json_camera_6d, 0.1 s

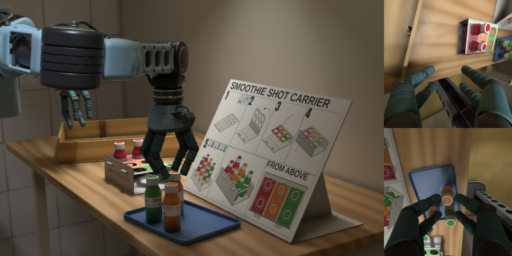R -43 81 1236, 2 98 21, -87 12 -49, 25, tips 19 -20 131, 19 20 131, -19 21 131, -19 -20 131. L -314 -25 1721, 26 94 -21, 43 -31 -84, 47, tips 19 31 131, 19 -32 131, -19 -31 132, -19 31 131. Base. Camera 471, -3 -98 -21
{"right": {"position": [-0.043, 0.081, 1.236], "rotation": [0.501, 0.169, -0.849, -0.865, 0.119, -0.487], "gripper": 0.025, "thumb": [0.019, -0.020, 0.131], "index": [0.019, 0.020, 0.131], "middle": [-0.019, 0.021, 0.131], "ring": [-0.019, -0.020, 0.131]}, "left": {"position": [-0.314, -0.025, 1.721], "rotation": [0.862, -0.128, 0.491, 0.435, -0.313, -0.845], "gripper": 0.047, "thumb": [0.019, 0.031, 0.131], "index": [0.019, -0.032, 0.131], "middle": [-0.019, -0.031, 0.132], "ring": [-0.019, 0.031, 0.131]}, "base": [0.000, 0.000, 0.000]}

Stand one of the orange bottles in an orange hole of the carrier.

{"right": {"position": [-0.043, 0.094, 1.241], "rotation": [0.501, 0.167, -0.849, -0.865, 0.127, -0.485], "gripper": 0.025, "thumb": [0.018, -0.020, 0.131], "index": [0.019, 0.020, 0.131], "middle": [-0.019, 0.021, 0.131], "ring": [-0.019, -0.020, 0.131]}, "left": {"position": [-0.314, -0.025, 1.721], "rotation": [0.862, -0.128, 0.491, 0.434, -0.314, -0.844], "gripper": 0.047, "thumb": [0.019, 0.031, 0.131], "index": [0.019, -0.031, 0.131], "middle": [-0.019, -0.032, 0.131], "ring": [-0.019, 0.031, 0.131]}, "base": [0.000, 0.000, 0.000]}
